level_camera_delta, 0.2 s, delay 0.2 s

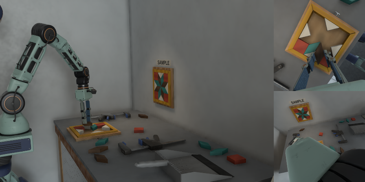R -310 401 1656, 6 100 -4, -34 -2 -94, 37. Base. Camera 472, 0 14 99, 100 3 0

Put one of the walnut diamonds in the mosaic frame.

R502503498500502500491 B500500500
